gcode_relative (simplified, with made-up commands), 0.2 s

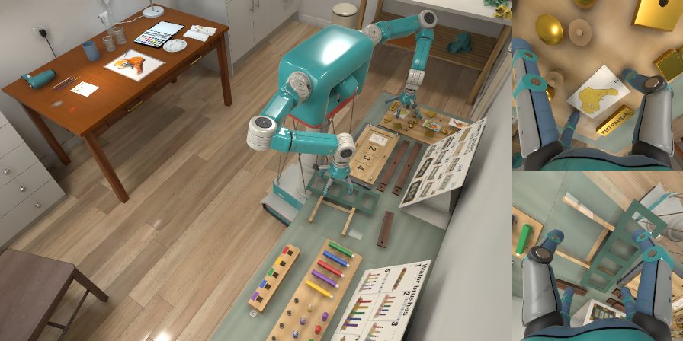R 362 -393 161, -1 -1 -100, -1 100 -1, 118, tips 0 -66 123, 67 0 123, 0 66 123, -66 0 123. L 294 340 20, 0 0 -100, 0 -100 0, 89, tips 0 51 123, 96 0 108, 0 -51 123, -96 0 108. Base. Camera 739 -1179 1246, -46 44 -77, 72 69 -4

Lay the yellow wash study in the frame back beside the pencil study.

T1 G91 G1 X0.0 Y0.0 Z0.0 A0.0 B0.0 C0.0 S118.0
T2 G91 G1 X-0.5 Y0.3 Z0.7 A0.0 B0.0 C0.0 S89.4
